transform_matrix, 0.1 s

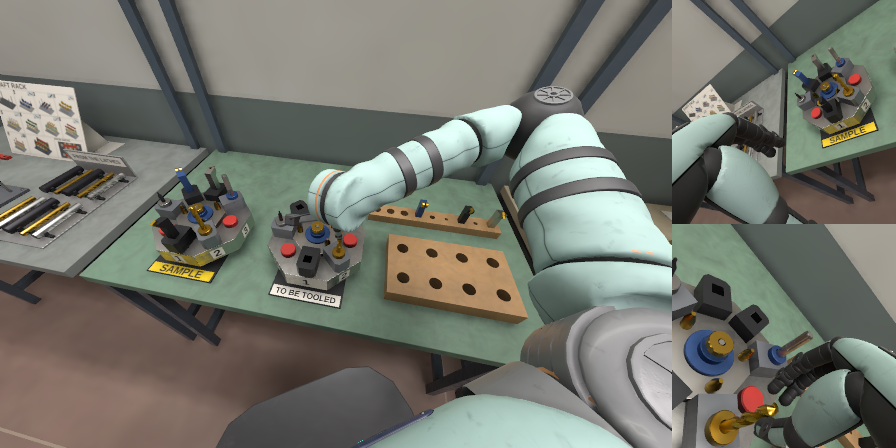R 411 -150 1054, 0 -3 -100, 89 -46 1, 21, tips 13 23 105, 20 56 106, 5 56 106. L 270 330 1276, 0 0 -100, -100 0 0, 81, tips 13 10 103, 18 -89 104, 3 -90 105. Base. Head -19 44. Camera 103 -26 1435, 63 -23 -74, -33 -95 2
right matrix: 0.457 0.889 -0.003 0.411 0.889 -0.457 -0.030 -0.150 -0.028 0.011 -1.000 1.054; gripper: 0.021; thumb: 0.013 0.023 0.105; index: 0.020 0.056 0.106; middle: 0.005 0.056 0.106
left matrix: 0.001 -1.000 -0.003 0.270 -1.000 -0.001 0.000 0.330 0.000 0.003 -1.000 1.276; gripper: 0.081; thumb: 0.013 0.010 0.103; index: 0.018 -0.089 0.104; middle: 0.003 -0.090 0.105
base: 0.000 0.000 0.000
head: -0.332 0.768

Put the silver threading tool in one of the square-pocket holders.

right matrix: 0.480 0.877 -0.005 0.411 0.877 -0.480 -0.030 -0.159 -0.029 0.010 -1.000 1.084; gripper: 0.022; thumb: 0.013 0.021 0.105; index: 0.020 0.058 0.106; middle: 0.005 0.058 0.106
left matrix: 0.001 -1.000 -0.003 0.270 -1.000 -0.001 0.002 0.330 -0.002 0.003 -1.000 1.275
